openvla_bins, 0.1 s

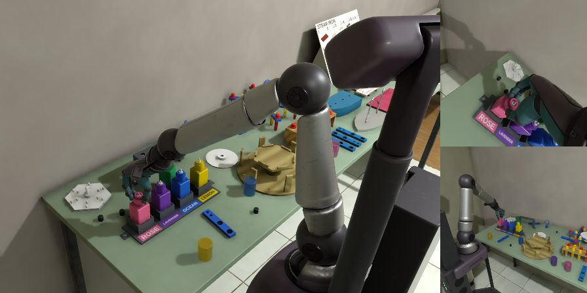R -224 137 1145, -5 84 55, -84 -33 43, 22, tips 14 25 124, 24 61 126, 7 64 125, -10 42 56, -22 42 51. Base. Camera 880, 5 -83 -56

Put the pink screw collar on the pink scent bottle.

128 128 128 127 149 142 20 128 128 128 128 128 128 128 128 128 128 128 128 128 128 128 128 128 128
